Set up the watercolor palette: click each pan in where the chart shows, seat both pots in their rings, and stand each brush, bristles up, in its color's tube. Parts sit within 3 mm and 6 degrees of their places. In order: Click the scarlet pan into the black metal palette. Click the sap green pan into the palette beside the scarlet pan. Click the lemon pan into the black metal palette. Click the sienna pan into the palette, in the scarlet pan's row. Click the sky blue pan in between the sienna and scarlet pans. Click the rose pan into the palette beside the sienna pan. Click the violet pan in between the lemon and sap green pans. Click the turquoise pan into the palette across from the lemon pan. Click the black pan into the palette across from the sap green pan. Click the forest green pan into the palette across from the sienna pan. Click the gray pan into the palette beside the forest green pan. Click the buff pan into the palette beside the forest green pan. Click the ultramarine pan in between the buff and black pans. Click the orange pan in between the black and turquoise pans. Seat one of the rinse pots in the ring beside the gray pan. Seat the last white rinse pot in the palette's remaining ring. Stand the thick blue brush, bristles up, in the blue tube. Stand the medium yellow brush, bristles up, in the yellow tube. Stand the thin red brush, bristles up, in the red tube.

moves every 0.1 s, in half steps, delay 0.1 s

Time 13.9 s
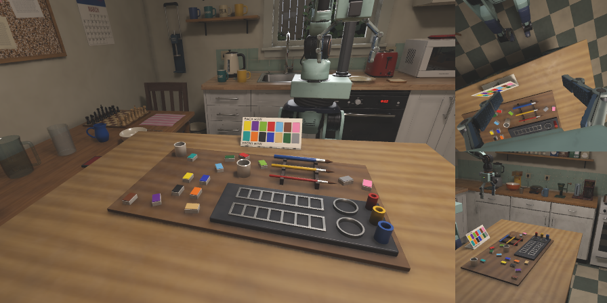C526 R595522453500600499595500468138e602428537

hold
B501499500
B503495500
B505490500
B507486500
B510481500
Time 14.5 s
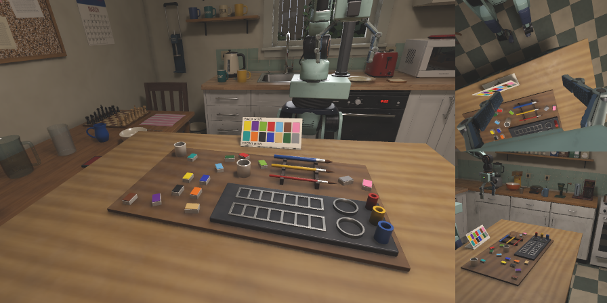C526 R593522452500600499595500468138e600428537

B513477500
B515474500
B516471500
B518467500
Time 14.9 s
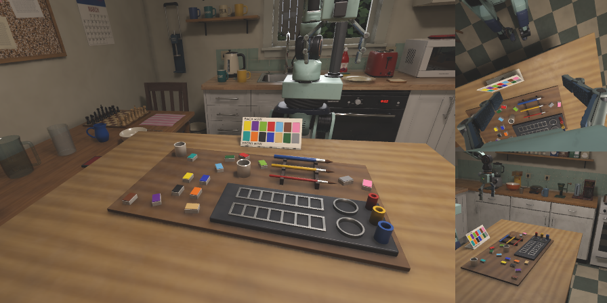C526 R582522451500600499595500468138e589428535

B519465500
B519464500
B520463500
B520463500
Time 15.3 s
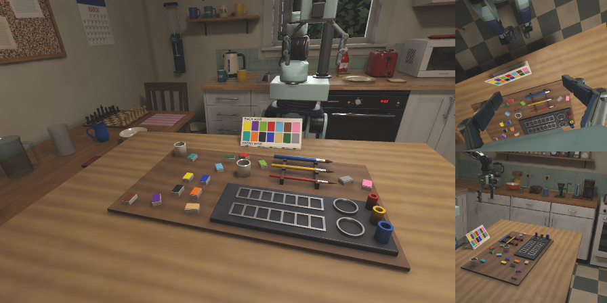C526 R565522448500600499595500468138e572428532

B520463500
B520464501
B519466501
B517468500
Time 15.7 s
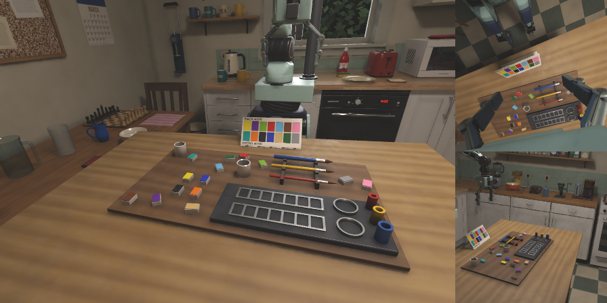C526 R547522444500600499595500468138e554428529

B516470500
B514474500
B513477500
B511481500
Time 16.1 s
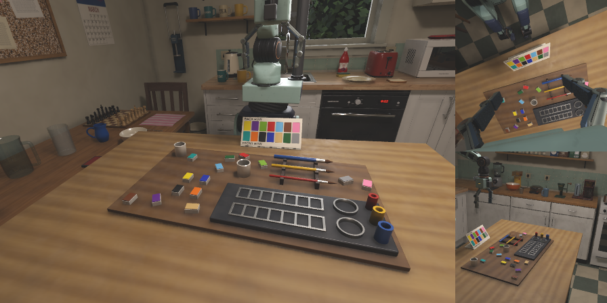C526 R532522442500600499595500468138e540428526

B508486500
B505490500
B503495500
hold
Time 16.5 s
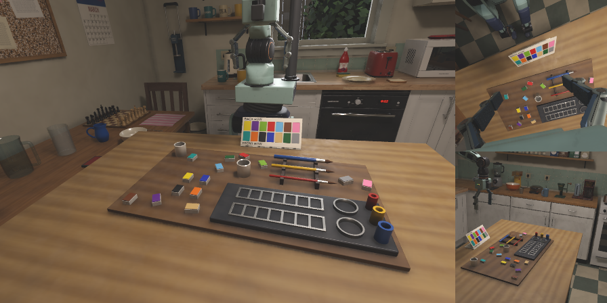C526 R525522440500600499595500468138e532428525

hold
hold
hold
hold
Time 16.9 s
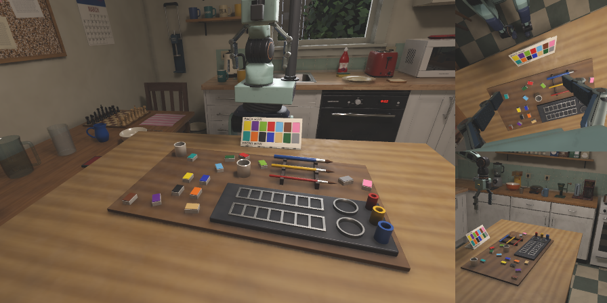C526 R525522440500600499595500468138e532428524

hold
R494524490504506499488
R484552480509514498468
R476576470511520494500
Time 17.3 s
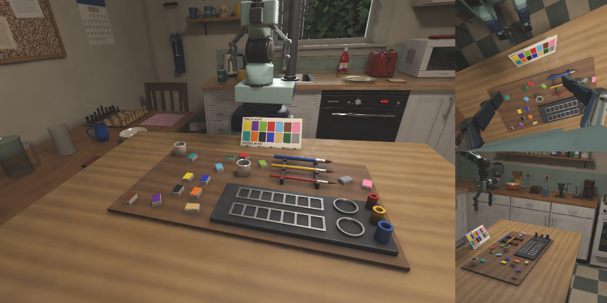C526 R524525439500600501594500465134e531428522

R475588466512524492460
R475592466511526494470
R473594465511526494465
R475592466512526492500
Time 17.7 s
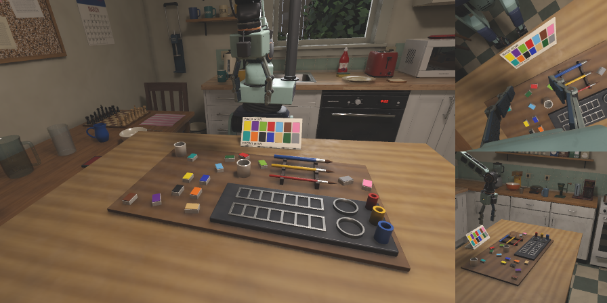C526 R518545432506599511586500448081e521435505

R473592465512526490475
R475592466510524492500
R474592468508522492480
R483578476506518493500
